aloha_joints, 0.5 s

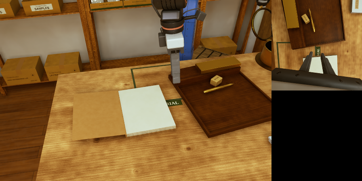R joints -19 0 82 7 96 -106, 760 136 112, -1 13 -99, 81 58 6, 35. Camera 1325 421 587, -58 -48 -65, -61 79 -4
[-0.335, -0.002, 1.434, 0.127, 1.678, -1.849, 0.28]

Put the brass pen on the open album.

[-0.575, -0.056, 1.522, 0.011, 1.672, -1.954, 0.28]
